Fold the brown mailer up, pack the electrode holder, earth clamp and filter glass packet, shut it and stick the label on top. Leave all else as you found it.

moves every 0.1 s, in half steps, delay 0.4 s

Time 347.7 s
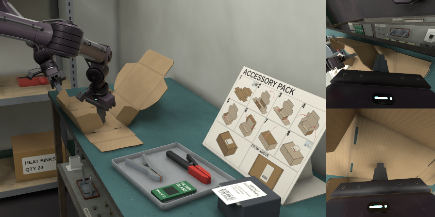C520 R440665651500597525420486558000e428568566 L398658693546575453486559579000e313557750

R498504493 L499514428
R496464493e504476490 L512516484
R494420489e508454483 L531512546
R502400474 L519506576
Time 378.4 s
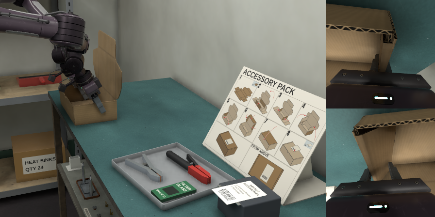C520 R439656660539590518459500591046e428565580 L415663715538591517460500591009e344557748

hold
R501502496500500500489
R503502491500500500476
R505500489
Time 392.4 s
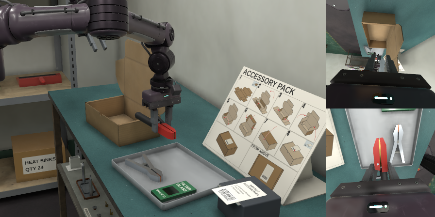C520 R496638575501600500417500445038e465543512 L438600676541571442583497556030e334538691

R433494577e492490575
R434498576501498501500e487488581 L497498497
R439502577e483500583
R440508578e478512584
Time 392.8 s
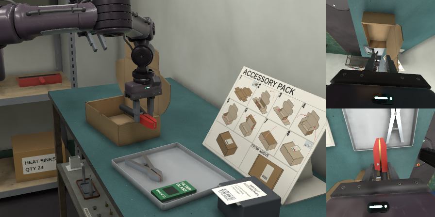C520 R481638592500600500417500445038e466543524 L438600676541571442583497556030e334538691

R442510580e474518583
R447510574e470518579
R466506542
hold
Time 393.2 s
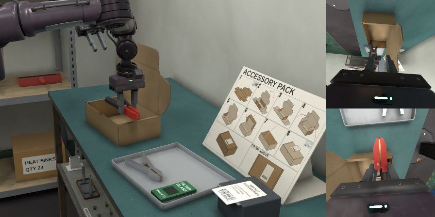C520 R467638610500600500417500444038e464541541 L438600676542570442583497556030e334538691

R503496494
R503496494
R500502497
R499530499
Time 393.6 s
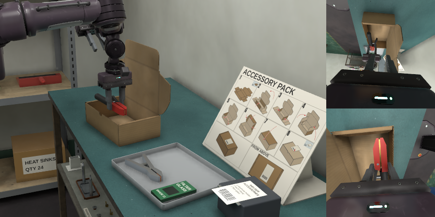C520 R456641626500600499417500444038e459544556 L438601677542570442583497556030e334537691

R499560499
R497574497
R498572496
R500558494
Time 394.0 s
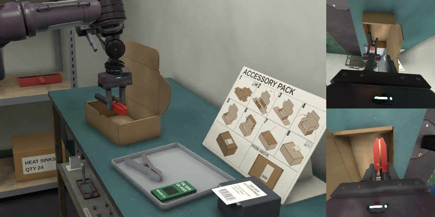C520 R457641625500600500417500444038e459545556 L438600676541571442583497556030e334537691

R500542497501500499510
R500524497
R498510496
hold
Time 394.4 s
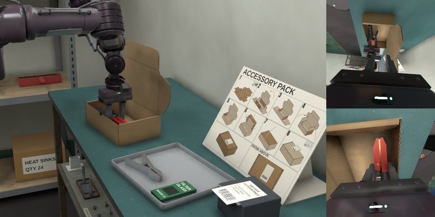C520 R457657625500600500417500444038e458554559 L438601677542570442583497556030e334538691

R498500496
hold
hold
hold
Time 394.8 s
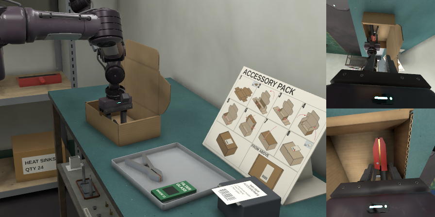C520 R457664625500600500417500444048e457558560 L438600676542570442583497556030e334537691

hold
hold
hold
R501500496
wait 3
R500452497e504470501
R503406494e514442488
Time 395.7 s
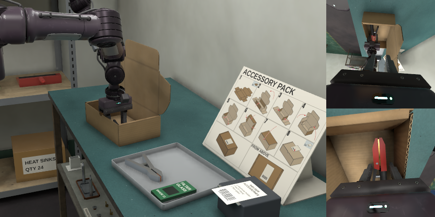C520 R457664625500600500417500444048e457558560 L438600676542570442583497556030e334538691

R505392486e515436475
R512402473499500501507
R531430450
R546460425
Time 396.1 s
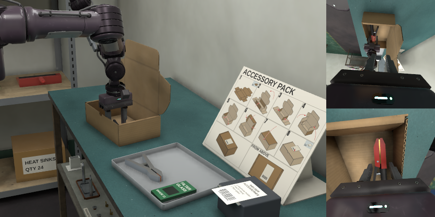C520 R457657625500600500417501444048e458555559 L438601676541570442583497556030e334538691

R554480413
R555492409
R557496408e512492423
R555496409e506490426
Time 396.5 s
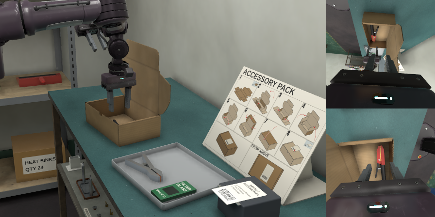C520 R462639617500600500417500444055e462543550 L438600676542570442583497556030e334537691

R552498409500502500500e503498426
R551504408e499498431
R541518404
R530530404
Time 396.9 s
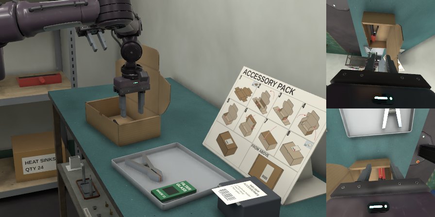C520 R475637597500600500417500444055e466540531 L438601676541570442583497556030e334537691

R521538405
R518542405
R517542403
R516538410
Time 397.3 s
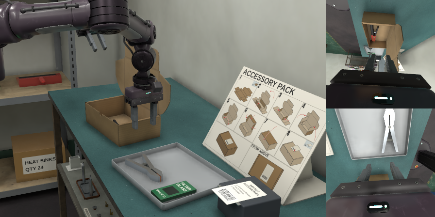C520 R485640576500600500417500445055e465540513 L438600676542570442583497556030e334538691

R510522446
R502508483
R497500500499502499500
hold
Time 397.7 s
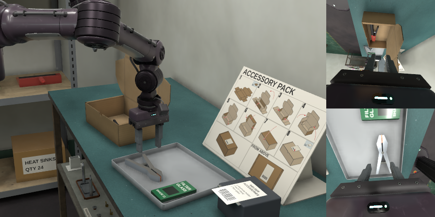C520 R489649555500600500417500445055e462544497 L438600676542570442583497556030e334538691

hold
hold
hold
R501528496
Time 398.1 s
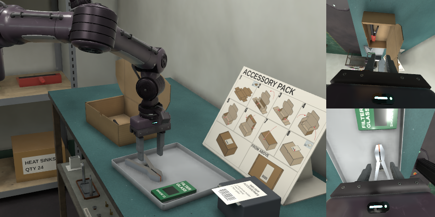C520 R490651551500600500416500445055e460546493 L438600676541571442583497556030e334538691

R504558496
R503560497
R500544500
R496524499
